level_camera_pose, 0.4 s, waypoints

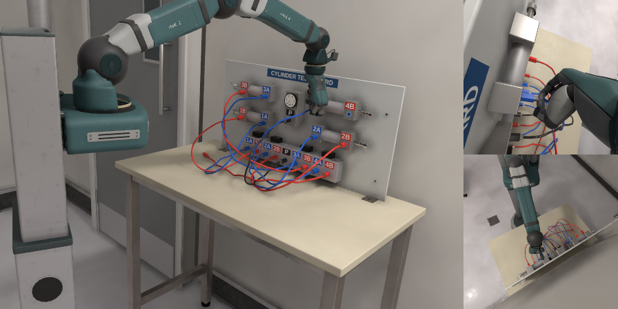R 276 291 1398, -15 79 59, 28 61 -74, 0, tips 16 38 105, 20 48 107, 7 46 62. Base. Camera 1396, 2 31 95, 100 -5 0
R569573599485579559528561426000t500500500i500500500m500500500 B500500500

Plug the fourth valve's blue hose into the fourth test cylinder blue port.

R569573599485579560528561426021t501482502i497526501m499498509
